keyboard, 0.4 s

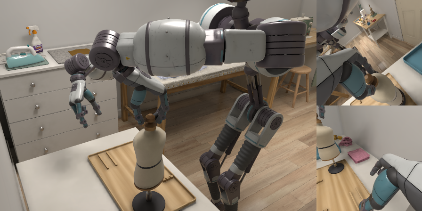R -268 627 1036, 47 87 -17, -34 0 -94, 60, tips 21 3 153, 22 112 154, 9 55 93. L -15 450 751, 0 100 1, -91 0 -41, 33, tips 21 -31 153, 34 -85 155, 8 -84 154. Camera 833, 1 48 88, 100 -3 0

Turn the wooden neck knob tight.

L> z27 thumb 0 8 1 index 0 -7 0 middle 1 -8 1
